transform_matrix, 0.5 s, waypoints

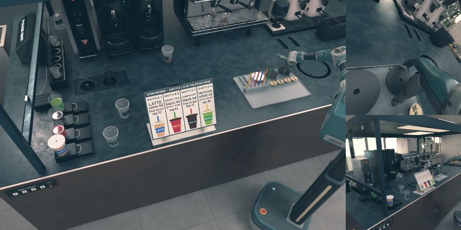R 451 -676 38, 1 0 -100, 18 -98 0, 96, tips 15 -12 123, 24 105 124, 6 106 125, -10 40 66, -21 39 59. Base. Camera 256 1149 1438, 36 -53 -77, -83 -56 0
matrix: 0.983 0.181 0.005 0.451 0.181 -0.983 0.001 -0.676 0.005 0.000 -1.000 0.038; gripper: 0.096; thumb: 0.015 -0.012 0.123; index: 0.024 0.105 0.124; middle: 0.006 0.106 0.125; ring: -0.010 0.040 0.066; little: -0.021 0.039 0.059
base: 0.000 0.000 0.000

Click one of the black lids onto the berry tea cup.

matrix: 0.984 0.181 0.006 0.451 0.181 -0.984 0.001 -0.676 0.006 0.000 -1.000 0.033; gripper: 0.095; thumb: 0.015 -0.005 0.124; index: 0.023 0.095 0.125; middle: 0.006 0.100 0.125; ring: -0.010 0.040 0.065
